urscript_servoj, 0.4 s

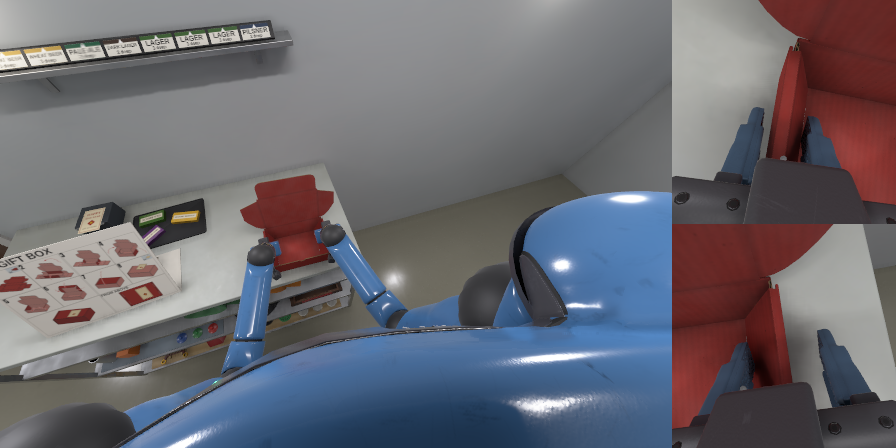R joints -17 0 98 -12 -64 18, 549 -114 58, 58 -1 -82, 1 -100 3, 60. L joints -18 -1 98 -13 -64 20, 546 115 56, 58 2 -81, 1 -100 -2, 37. Torso joints 814. Base. Head -17 58. Camera 98 -20 845, 51 -16 -85, -29 -96 0
servoj([-0.2993, -0.0069, 1.7127, -0.2052, -1.1209, 0.3124]) # right
rq_move(91) # right
servoj([-0.3055, -0.0136, 1.7121, -0.2204, -1.1162, 0.3465]) # left
rq_move(155) # left
set_torso([0.814])
set_base([0.000, 0.000, 0.0000])
set_head([-0.2980, 1.0088])

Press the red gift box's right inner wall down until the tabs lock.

servoj([-0.2423, -0.0382, 1.9756, -0.1485, -1.3308, 0.2145]) # right
rq_move(64) # right
servoj([-0.2510, -0.0463, 1.9804, -0.1642, -1.3303, 0.2473]) # left
rq_move(65) # left
set_base([0.000, 0.000, -0.0005])
